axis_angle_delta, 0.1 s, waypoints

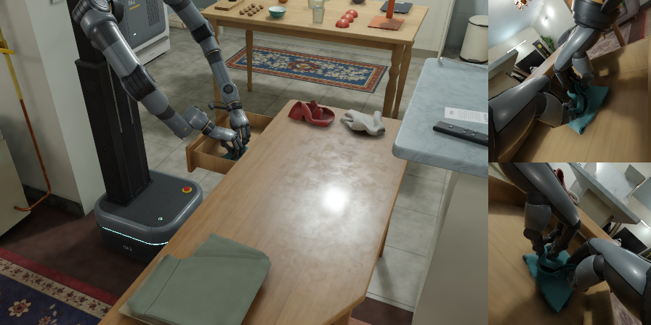R 479 -8 639, 26 6 -96, 94 23 27, 0, tips 20 44 121, 25 61 124, 6 60 125, -13 54 121. L 471 61 644, 21 -19 -96, -70 65 -28, 0, tips 15 -40 123, 24 -57 126, 6 -57 126, -13 -48 121. Base. Camera 1189 -1383 1657, -36 74 -57, 90 43 -1

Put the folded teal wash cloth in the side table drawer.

right position: -0.2 0.0 -0.3; rotation: -1.00 -0.05 -0.01 0.2; thumb: 0.1 2.2 -1.1; index: -0.2 -1.8 -0.7; middle: 0.0 -0.9 -0.4; ring: 0.0 0.1 0.0
left position: -0.1 0.1 -0.4; rotation: 0.19 -0.98 0.02 0.5; gripper: 0.0; thumb: 0.3 -1.6 -0.6; index: -0.1 1.1 -0.4; middle: 0.0 0.8 -0.3; ring: 0.0 -0.1 0.0
base: 0.0 0.0 0.0
